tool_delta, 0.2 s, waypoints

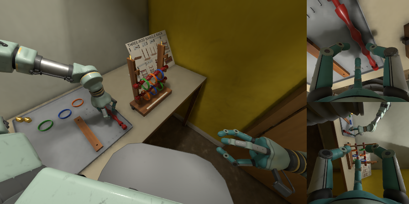R 228 356 142, -93 10 35, 15 -77 62, 42, tips 0 -28 146, 25 14 147, -26 15 147. L -255 501 370, 0 100 0, 68 0 73, 45, tips 0 31 147, 27 -15 147, -26 -15 146. Base. Head 12 48. Camera 553, 0 75 67, 100 0 0

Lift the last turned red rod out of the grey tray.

R500500500500500500500t500501500i500500500m500500500 L500502519500500500500t500499500i499500500m500500500 B500500500 E499500
